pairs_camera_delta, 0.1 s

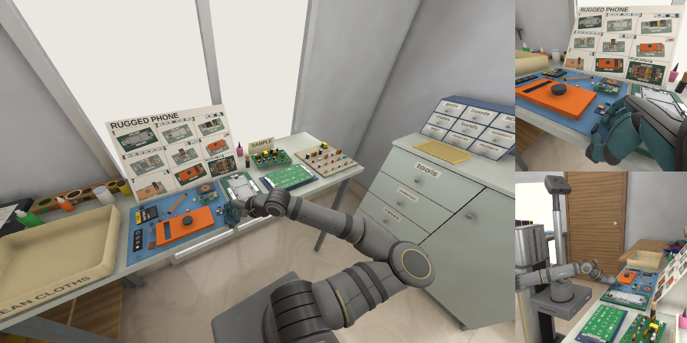R -107 169 583, -56 79 27, -46 -56 69, 11, tips 14 23 90, 14 57 91, 6 37 60. Base. Camera 1352, 0 -78 -63

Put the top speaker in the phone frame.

position x=+0 y=-2 z=-2 rotation rx=+5.0 ry=+8.0 rz=-8.3 grip=-1 thumb thumb_x=+0 thumb_y=+0 thumb_z=+1 index index_x=+0 index_y=+0 index_z=+0 middle middle_x=+0 middle_y=+0 middle_z=+2 | base forward=+0 left=+0 turn_left=+0.0
